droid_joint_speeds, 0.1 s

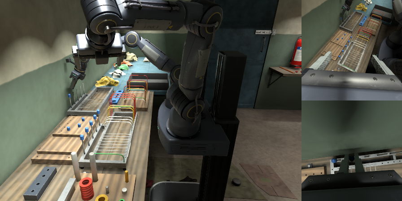R joints -2 54 -8 55 -18 42 7, 741 -256 1019, 50 -3 -87, -5 -100 0, 14. L joints 26 -1 -10 77 33 104 -99, 364 349 1308, 28 -71 -64, -93 -37 0, 110. Torso joints 569. Base. Camera 180 951 1445, 4 -92 -39, -100 -4 0

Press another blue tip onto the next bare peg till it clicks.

[0.00, 0.00, 0.00, 0.00, 0.00, 0.00, 0.00, 1.00, 0.00, 0.00, 0.00, 0.00, 0.00, 0.00, 0.00, 0.00, 0.000, 0.000, 0.000, 0.00]
